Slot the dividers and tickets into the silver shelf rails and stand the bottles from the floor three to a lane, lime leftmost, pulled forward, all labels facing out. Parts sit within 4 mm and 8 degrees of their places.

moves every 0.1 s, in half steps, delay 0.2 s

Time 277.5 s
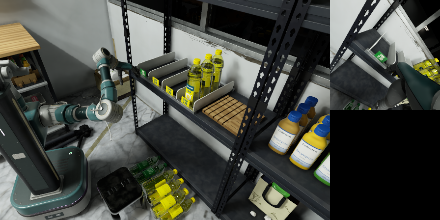C540 R450670514522597489580488558092t515493624i521600626m504600626r487601622l472599605e439654430

R506620490470514499500e498476527
R510620487471516497500e496468535
R513620482474520497500e503482546
R516620477477522496500e512504551
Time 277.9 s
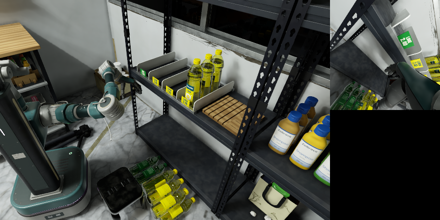C540 R451693512520592467585500552092t515493624i521600626m504600626r487601622l472599605e439652434

R519616472480524495500e515514553
R522614466483526493500e514520555
R528612461485528489500e514524552
R531608455489532487500e513530554
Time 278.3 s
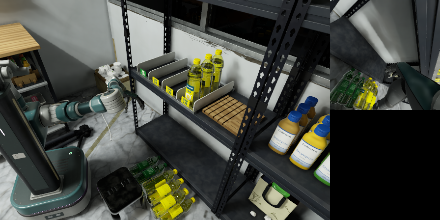C540 R455719507515584448593506537092t515493624i521600626m504600626r487601622l472599605e441651445

R535602448494536483500e511532548
R541598443498538480500e510534543
R545592436502540476500e508534537
R548586431507544472500e508534535
